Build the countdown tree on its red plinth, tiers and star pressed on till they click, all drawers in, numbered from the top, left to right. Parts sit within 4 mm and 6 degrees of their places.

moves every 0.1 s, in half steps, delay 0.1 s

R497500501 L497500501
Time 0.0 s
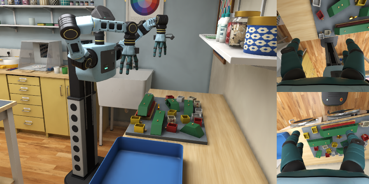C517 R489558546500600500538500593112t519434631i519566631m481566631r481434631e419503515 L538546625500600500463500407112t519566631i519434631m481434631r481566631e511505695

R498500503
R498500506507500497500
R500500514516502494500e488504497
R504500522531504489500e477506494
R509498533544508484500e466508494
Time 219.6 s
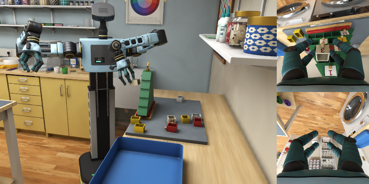C517 R363556528501591458600500501022t518481631i519520631m481519631r481481631e320542603 L489580570540590484537500593048t519532631i519468631m481474633r481525633e535519612

L520498499
L517500499
L512502503
L510506507
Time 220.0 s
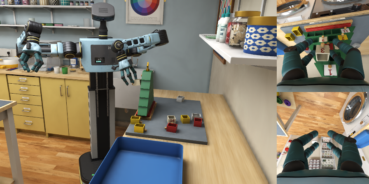C517 R363556528500591458600500501022t518481631i519520631m481519631r481481631e320542603 L492580569541590484536500593048t519532631i519468631m481474633r481525633e537519614

L510504507501498503500
L512498501503494507500
L516490494504488515500
L521486487507482522500
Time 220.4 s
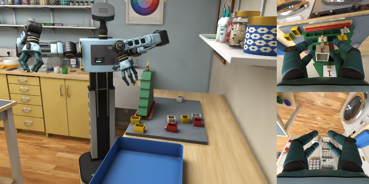C517 R363556528501591458600500501022t518481631i519520631m481519631r481481631e320542604 L493581570539591485535500594048t519532631i519468631m481473633r481525633e538520615

L524484485508480524500
L529486486506480523500
L529488488506484521500
L530492491504488515500
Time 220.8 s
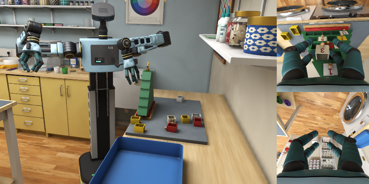C517 R363556528500591458600500501022t518481631i519520631m481519631r481481631e320542603 L497578567528596493525500597048t519532631i519468631m481473633r481525633e542521617

L522494496502492508500
L513496499499496504500
L506498502
hold
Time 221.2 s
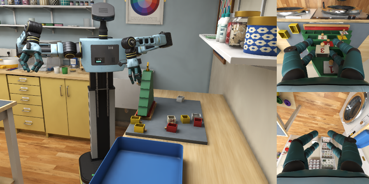C517 R363556528500591458600500501022t518481631i519520631m481519631r481481631e320542604 L500578566523597495520500598048t519532631i519468631m481473633r481525633e544523619

hold
Lm500510498r500491498
Lm500503499r500497499
Lt500501500i500499500m500499500r500501500
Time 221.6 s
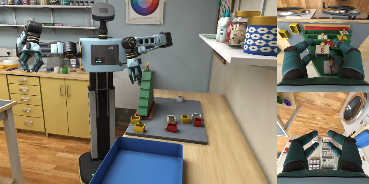C517 R363556528500591458600500501022t518481631i519520631m481519631r481481631e320542604 L500578566523597495520500598048t519532631i519468631m481473633r481525633e545523620

Lt500504500i500496500m500497500r500503500
Lt500503500i500497500m500496500r500504500
Lt500501500i500499500
Lt500499500i500501500m500495499r500505499
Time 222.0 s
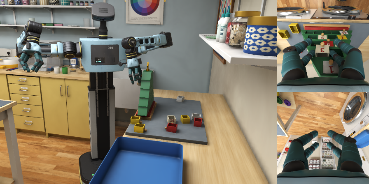C517 R363556528500591458600500501022t518481631i519520631m481519631r481481631e320542604 L500578566523597495520500598053t519535631i519465631m481470633r481528633e545523620

Lm500495499r500507499
L501500503m500497499r500505499
L492500504m500499499e490494493
L480500508m500501499r500500499e487490491
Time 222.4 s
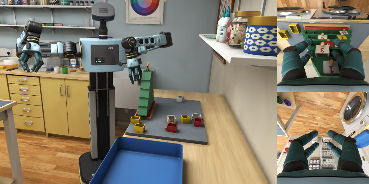C517 R363556528500591458600500501022t518481631i519520631m481519631r481481631e320542604 L500578566523597495520500598051t519534631i519466631m481466632r481534632e545523620

L466502515
L457506524500500500500
L464516539499500497500
L479526549
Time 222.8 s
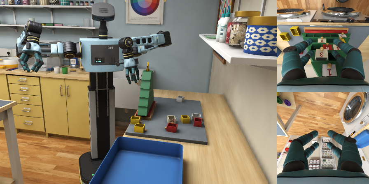C517 R363556528500591458600500501022t518481631i519520631m481519631r481481631e320542604 L495578568524597495520500598051t519534631i519466631m481467631r481533631e542521618

L501528546498502496500
L516522537499502497500
L527512521
L533504508
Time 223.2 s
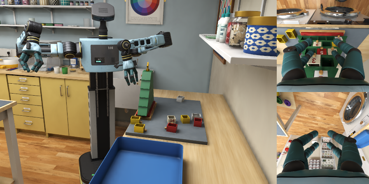C517 R363556528500591458600500501022t518481631i519520631m481519631r481481631e320542603 L494582574526596494521501598051t519534631i519466631m481467631r481533631e544522619

L532500499
L528498497
L523498498
hold
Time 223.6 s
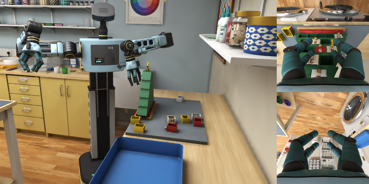C517 R363556528501591458600500501022t518481631i519520631m481519631r481481631e320542603 L499583574526596494521500598051t519534631i519466631m481467631r481533631e547523622

L509500501
hold
hold
hold
L492498504t500497500i500504500m500504500r500496500
